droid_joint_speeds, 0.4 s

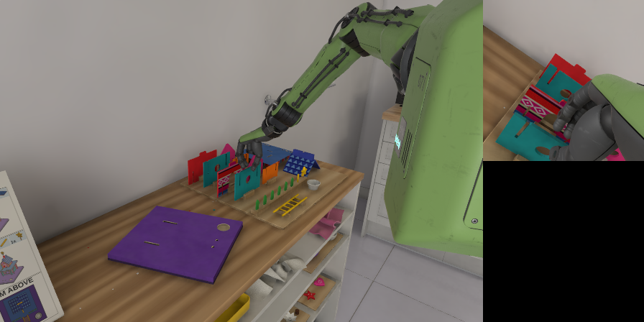R joints -57 103 81 -6 123, 426 -604 998, 4 -2 -100, 91 -41 4, 18, tips 15 30 124, 24 63 125, 6 63 125, -10 40 66. Torso joints 848. Base. Camera 210 373 1439, 22 -89 -39, -97 -25 3

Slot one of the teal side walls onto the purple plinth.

[0.00, 0.00, -0.01, 0.01, 0.00, 0.82, 0.000, 0.000, 0.000, 0.000, 0.000, 0.000, 0.000, 0.000, 0.000, 0.000, 0.000, 0.000, -0.023, 0.000, 0.000, 0.000]
